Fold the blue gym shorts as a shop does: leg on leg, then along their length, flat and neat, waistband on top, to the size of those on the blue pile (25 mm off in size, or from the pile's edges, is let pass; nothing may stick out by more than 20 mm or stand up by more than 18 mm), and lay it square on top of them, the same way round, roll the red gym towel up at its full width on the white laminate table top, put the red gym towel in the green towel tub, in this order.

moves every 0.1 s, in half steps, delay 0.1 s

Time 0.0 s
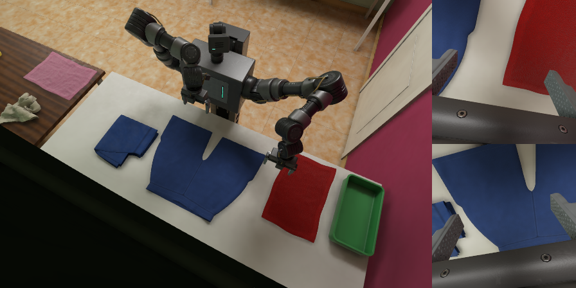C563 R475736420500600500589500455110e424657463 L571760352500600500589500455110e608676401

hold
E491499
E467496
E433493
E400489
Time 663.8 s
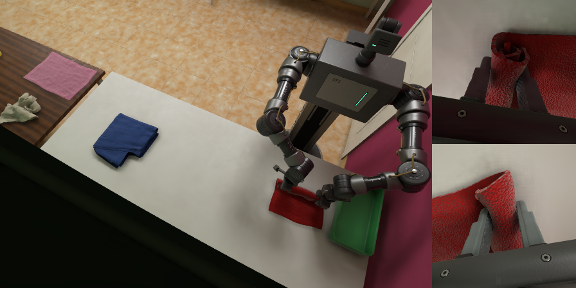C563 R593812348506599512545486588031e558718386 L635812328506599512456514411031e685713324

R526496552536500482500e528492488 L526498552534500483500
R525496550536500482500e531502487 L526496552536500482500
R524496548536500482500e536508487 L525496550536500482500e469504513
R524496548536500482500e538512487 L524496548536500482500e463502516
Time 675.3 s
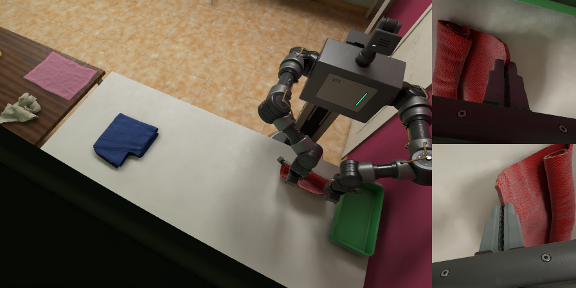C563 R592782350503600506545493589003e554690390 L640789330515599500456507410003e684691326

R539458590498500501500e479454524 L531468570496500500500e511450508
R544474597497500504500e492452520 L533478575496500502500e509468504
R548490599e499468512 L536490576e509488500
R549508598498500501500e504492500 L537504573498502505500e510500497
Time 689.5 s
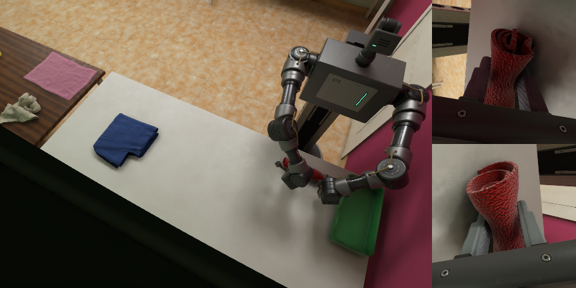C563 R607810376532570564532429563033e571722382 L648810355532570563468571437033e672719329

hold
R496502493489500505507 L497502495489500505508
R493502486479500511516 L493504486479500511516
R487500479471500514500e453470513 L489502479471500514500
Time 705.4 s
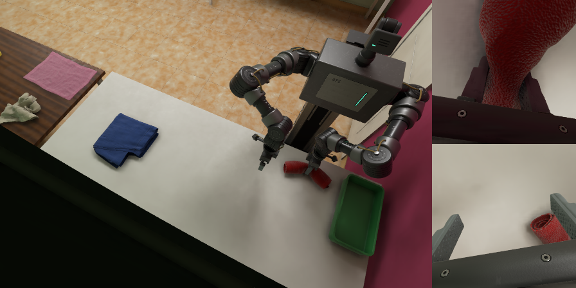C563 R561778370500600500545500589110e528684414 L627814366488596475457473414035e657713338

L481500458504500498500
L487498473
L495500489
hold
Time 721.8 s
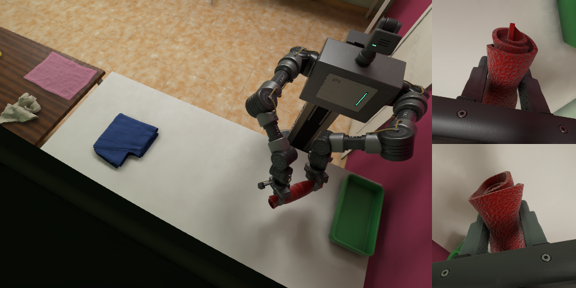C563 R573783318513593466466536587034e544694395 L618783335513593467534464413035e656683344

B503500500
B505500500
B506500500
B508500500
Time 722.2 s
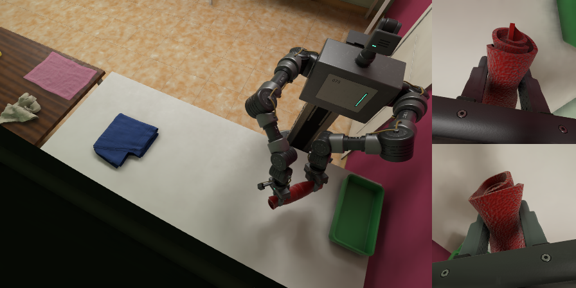C563 R573783316513593466466536587034e543694394 L617783334513593467534464413035e655683342

B509500500
B509500500
B509500500
B510500500
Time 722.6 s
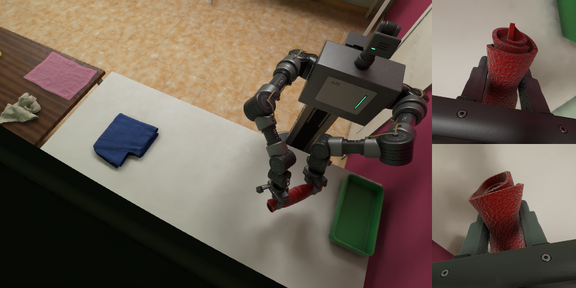C563 R571783313513593466466536587034e542694390 L615783330513593467534464413035e653683339

B511500500
B510500500
R500500500 B509500500
B509500500
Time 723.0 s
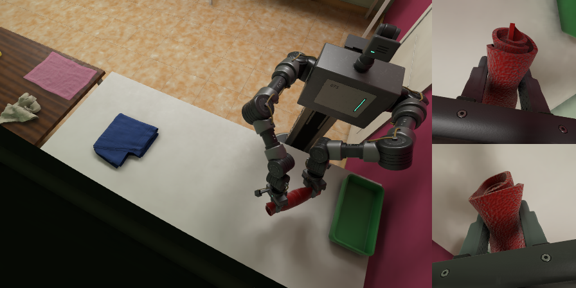C563 R569783309513593467466536587034e540694386 L613783326513593467534464413035e651683335

B508500500
B507500500
B505500500
B504500500
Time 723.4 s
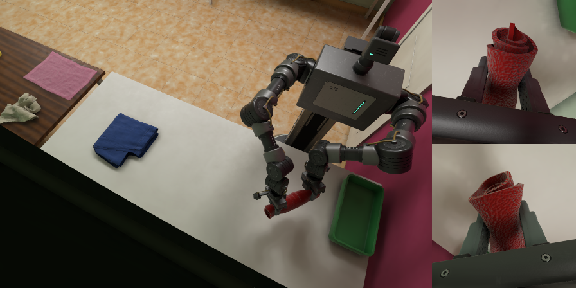C563 R567783306513593466466536587034e538694384 L612783323513593467534464413035e650683332

hold
hold
B501500500
B503500500
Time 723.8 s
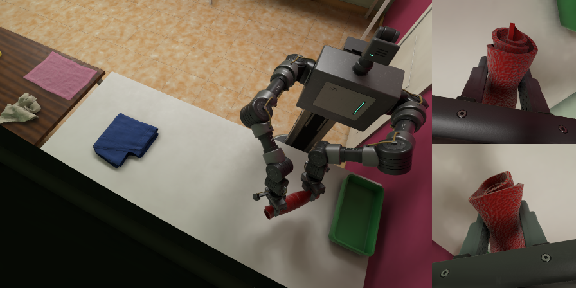C563 R567783306513593466466536587034e538694383 L612783323513593467534464413035e650683332

B505500500
B506500500
B507500500
B508500500
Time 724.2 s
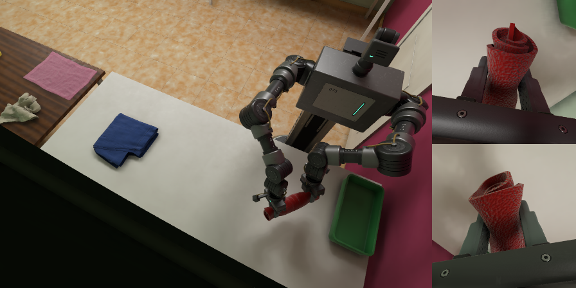C563 R566783304513593466466536587034e537694382 L611783321513593467534464413035e649683330

B509500500
B509500500
B510500500
B510500500
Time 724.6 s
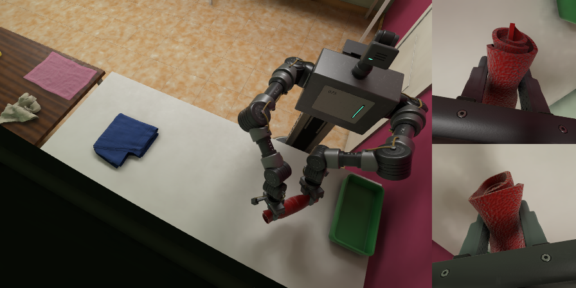C563 R564783300513593466466536587034e535694377 L609783317513593467534464413035e647683326

B510500500
B510500500
B509500500
B508500500
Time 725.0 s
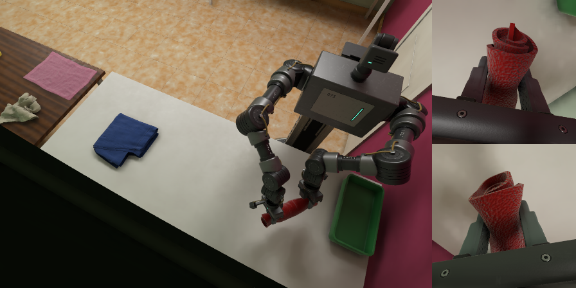C563 R562783296513593466466536587034e533694374 L607783313513593467534464413035e645683322

B507500499
B506500499
B505500500
B503500500
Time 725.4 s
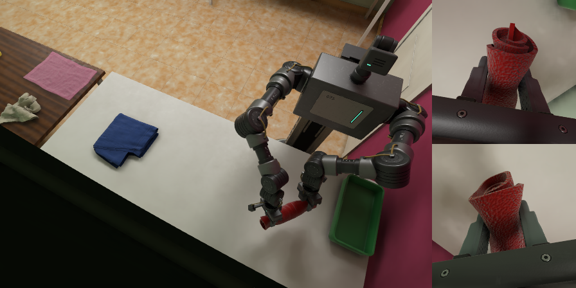C563 R561783294513593466466536587034e532694371 L605783311513593467534464413035e643683320

hold
B501500500
B502500500
B504500500
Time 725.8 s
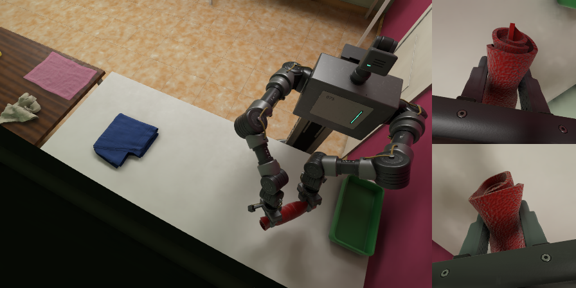C563 R561783293513593466466536587034e532694371 L605783310513593467534464413035e643683319

B505500500
B506500500
B507500500
B509500500
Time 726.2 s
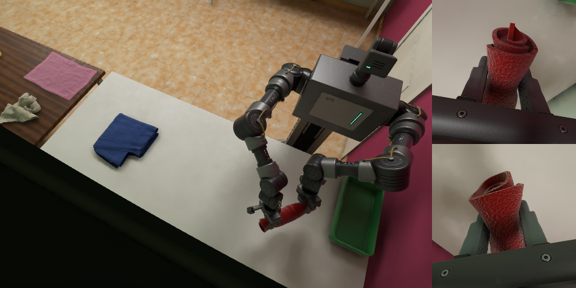C563 R560783291513593466466536587034e530694368 L604783308513593467534464413035e642683317

B510500500
B510500500
B510500500
B510500500
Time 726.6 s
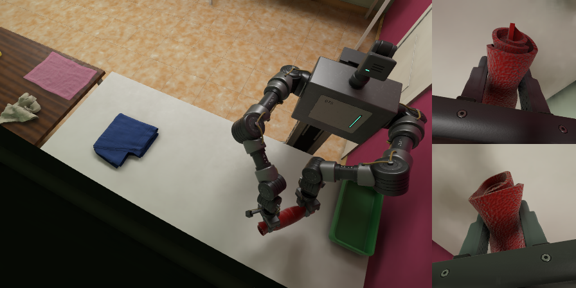C563 R558783287513593466466536587034e529694366 L602783305513593467534464413035e641683314

B510500500
B509500500
B508500500
B508500500
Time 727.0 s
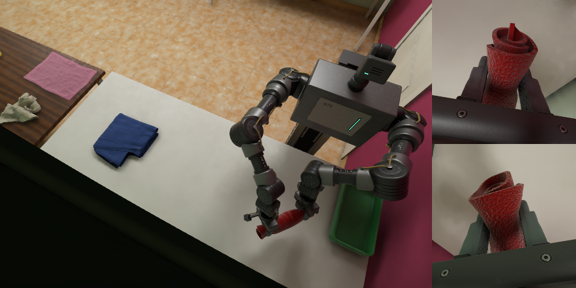C563 R556783283513593466466536587034e527694361 L600783300513593467534464413035e638683309

B507500500
B505500500
B503500500
B502500500
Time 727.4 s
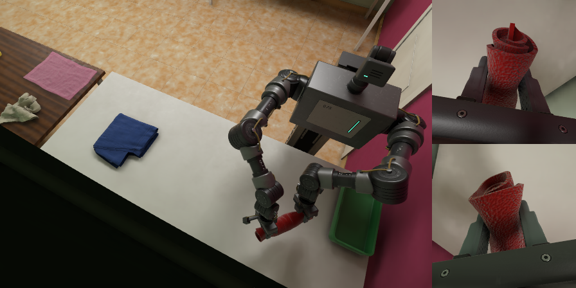C563 R555783281513593466466536587034e526694359 L599783298513593467534464413035e637683307

B502500500
B503500500
B505500500
B507500500
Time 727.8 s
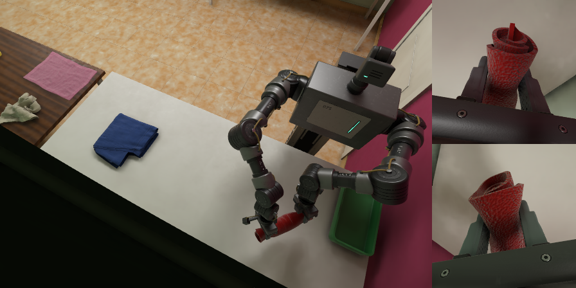C563 R554783281513593466466536587034e525694358 L599783298513593467534464413035e637683307

B507500500
B506500500
hold
B500500501
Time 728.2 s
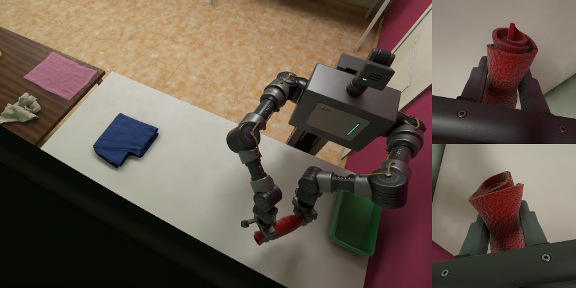C563 R553783278513593467466536587034e524694355 L597783295513593467534464413035e635683304

B498500503
B497500506
B496500508
B495500511
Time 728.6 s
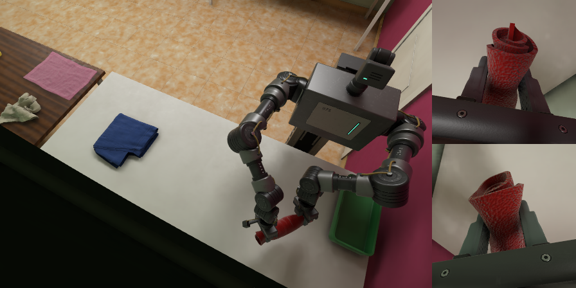C563 R556783278514593467465536586034e525694355 L600783295514593467535464414035e638683305

B495500512
B494500514
B493500515
B493500516
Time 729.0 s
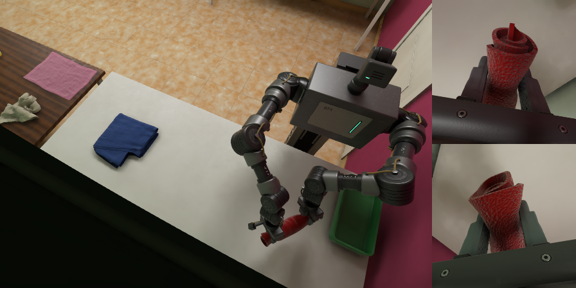C563 R561783277515593467462536585034e528694353 L605783296515593467538464415035e642683306

B493500516
B492500517
B492500517
B492500517
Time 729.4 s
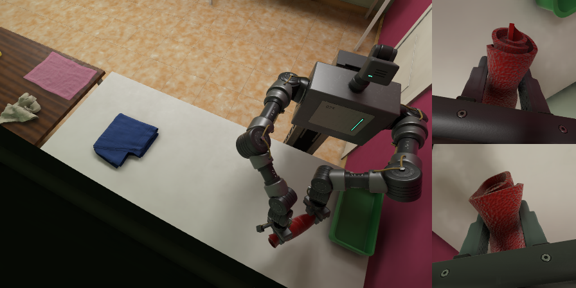C563 R570783276516593468458536583034e533694350 L613783297516593468542464417035e649683309

B493500516
B493500515
B494500514
B494500512
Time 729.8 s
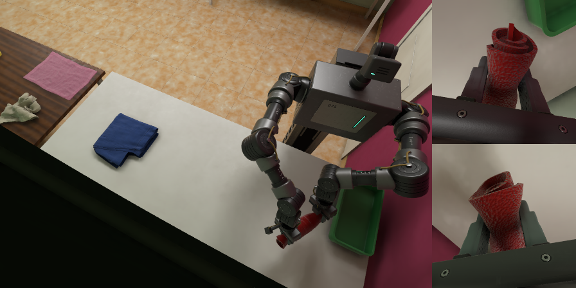C563 R579783275518593469453536581034e539694347 L621783299518593469547464419035e657683313

B495500511
B496500509
B497500507
hold
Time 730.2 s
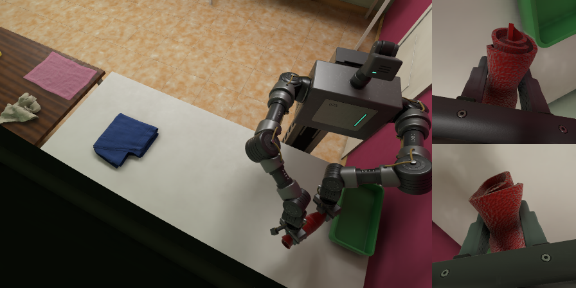C563 R584783275519593469451536580034e541694346 L625783300519593469549464420035e660683315

B499500501
B499500501
B499500503
B498500506
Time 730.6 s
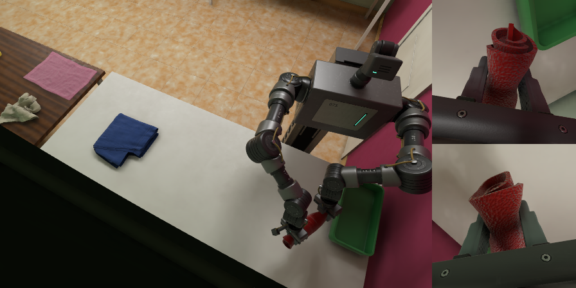C563 R585783275519593469451536579034e542694346 L625783300519593470549464421035e661683316

B496500509
B495500511
B494500512
B494500514
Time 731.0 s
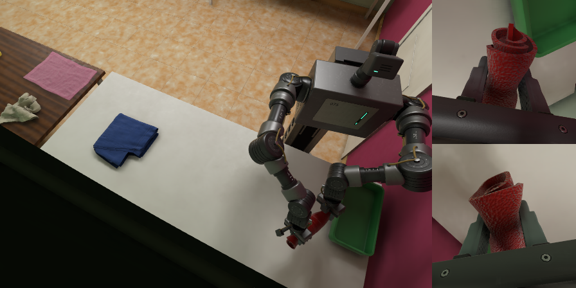C563 R590783275520593470448536578034e545694344 L630783301520593470552464422035e665683318

B493500516
B493500517
B492500517
B492500516
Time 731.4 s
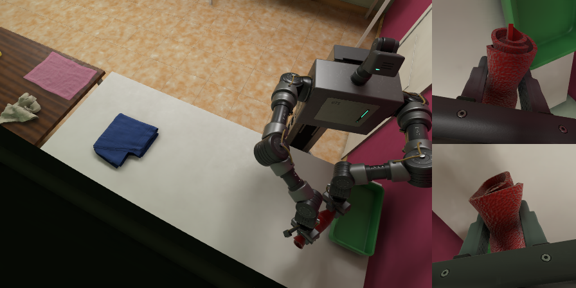C563 R599783275521593471445536575034e550694342 L637783303521593471556464425035e672683322

B492500516
B493500516
B494500515
B494500513
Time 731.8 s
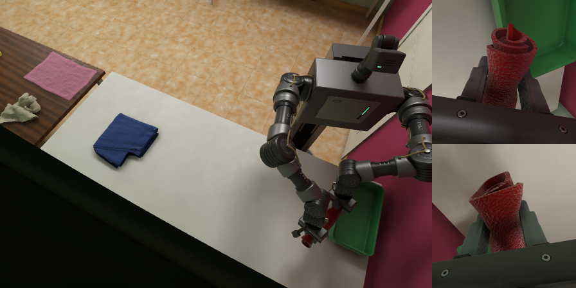C563 R607783276523593472441536572034e555694341 L644783306523593472559464428035e677683326

B495500511
B496500509
B497500507
B498500504
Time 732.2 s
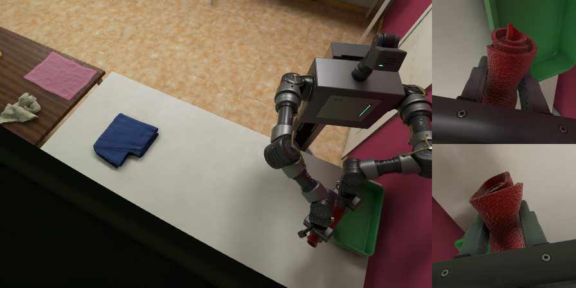C563 R612783277523593473439536571034e558694340 L648783308524593473561464429035e680683328

hold
B499500501
B498500503
B497500506
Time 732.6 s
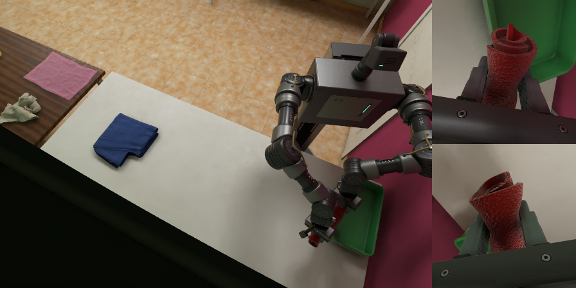C563 R613783277524593473438536570034e559694340 L649783308524593473562464430035e682683330

B496500509
B495500511
B494500513
B494500514
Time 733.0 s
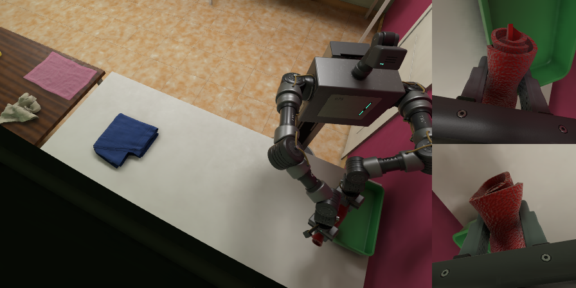C563 R618783278525593474436536568034e563694339 L653783311525593474564464432035e685683333

B493500516
B493500516
B492500517
B492500517
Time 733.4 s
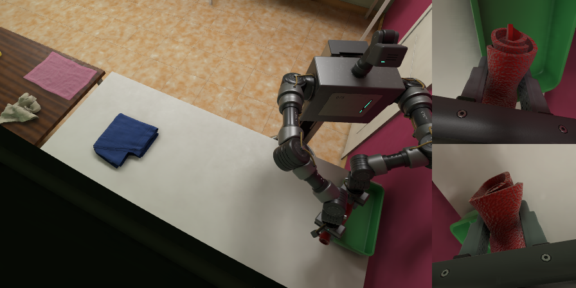C563 R627783280526593475433536565034e568694338 L660783314526593475567464435035e691683338

B493500517
B493500516
B493500514
B494500513
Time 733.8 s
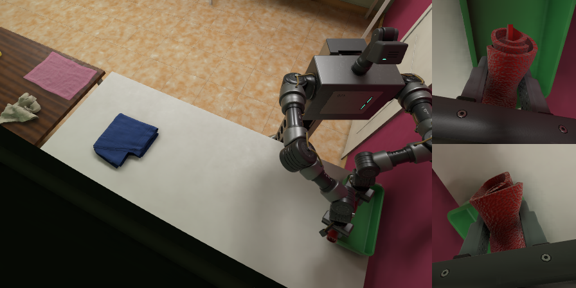C563 R635783282527593476430536562034e573694337 L666783318527593476570464438035e696683343

B495500511
B496500509
B497500506
B498500504
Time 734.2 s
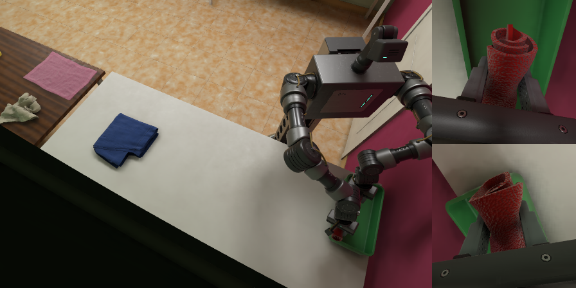C563 R639783283528593477428536560034e576694337 L670783320528593477572464440035e699683346

hold
B500500501
B499500503
B497500506
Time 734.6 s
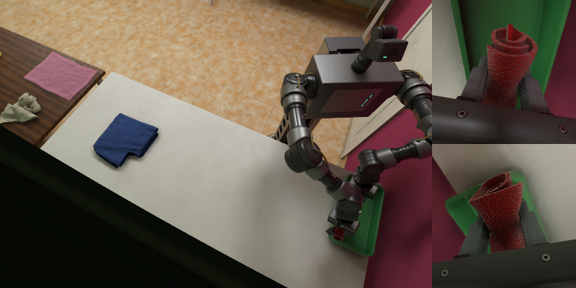C563 R640783284528593477428536559034e577694337 L671783320528593477572464441035e699683346

B496500509
B495500511
B494500513
B493500515
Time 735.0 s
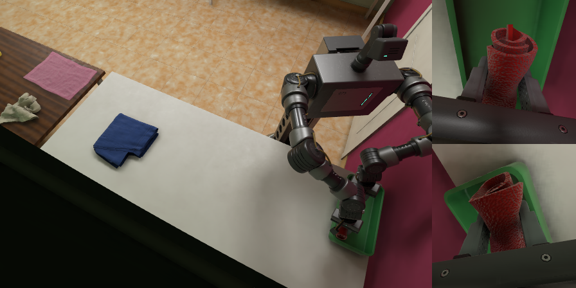C563 R646783286529593478426536557034e581694337 L675783323529593478574464443035e703683350

B493500516
B493500516
B492500517
B492500517
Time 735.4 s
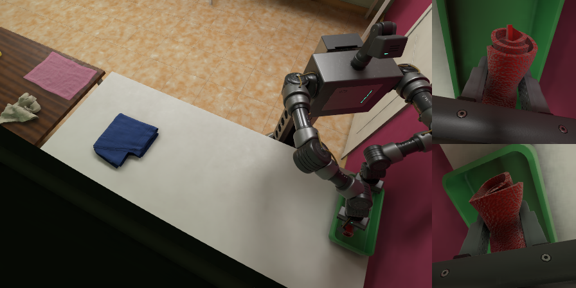C563 R653783289530593479423536553034e586694337 L681783328530593480577464447035e707683356

B492500517
B493500516
B494500515
B494500512
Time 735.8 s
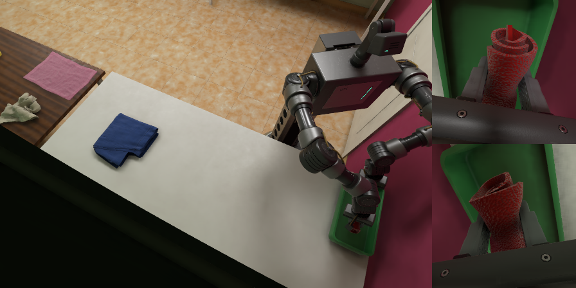C563 R661783292531593481421536549034e591694337 L687783333531593481579464451035e712683362

B495500510
B496500509
B497500507
B498500504
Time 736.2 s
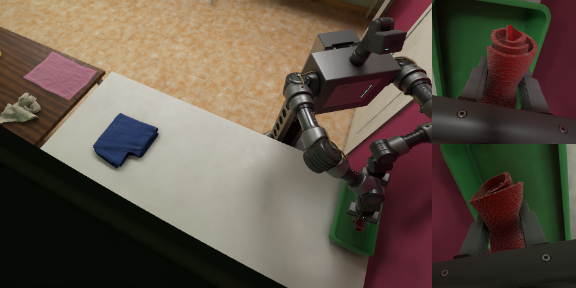C563 R665783294531593482420536547034e594694337 L689783335531593482580464453035e714683365

hold
B498500503
B496500507
B495500511
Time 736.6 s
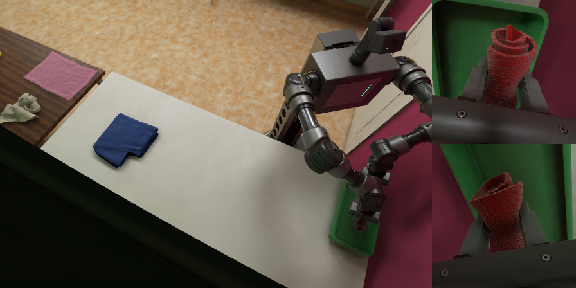C563 R667783295531593482419536547034e595694337 L690783336531593482581464453035e714683367

B495500513
B495500513
B496500510
hold
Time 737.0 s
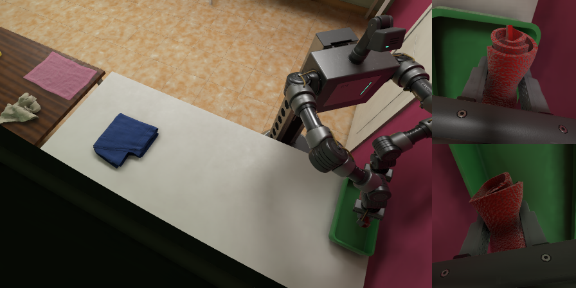C563 R673783298532593483417536543034e600694337 L695783340532593483583464457035e718683372

hold
hold
B500500500
hold
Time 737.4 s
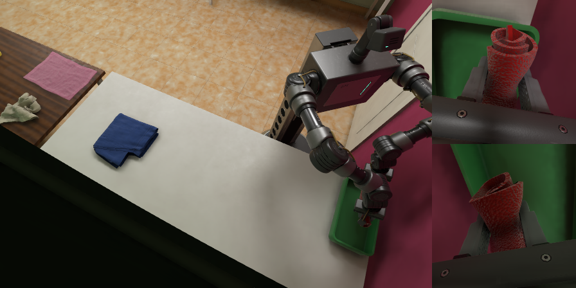C563 R673783298532593483417536543034e600694337 L695783340532593484583464457035e718683372

hold
R507504473 L505504474
R515510434500498500500 L513510435500498500500
R519526418 L517526420
